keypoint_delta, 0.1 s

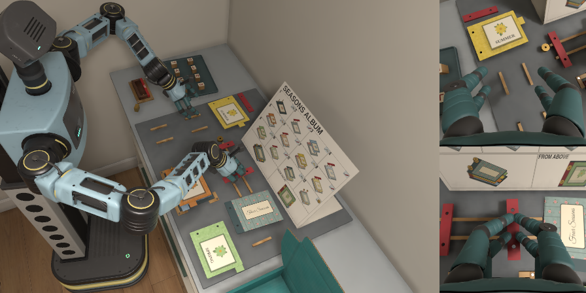R 106 1058 709, 52 82 24, 42 -1 -91, 0, tips 19 -5 131, 19 8 131, -19 12 132, -19 -10 132. L -69 1021 991, 57 82 3, 5 0 -100, 79, tips 19 47 131, 19 -48 131, -19 -48 131, -19 48 131. Base. Camera 1132, 3 79 61, 100 -4 0

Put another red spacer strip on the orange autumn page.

R492496500497500504501500496t500503499i500495498m500493498r500507498 L500500500500500495500500504t500500500i500499500m500499500r500500500 B500500500
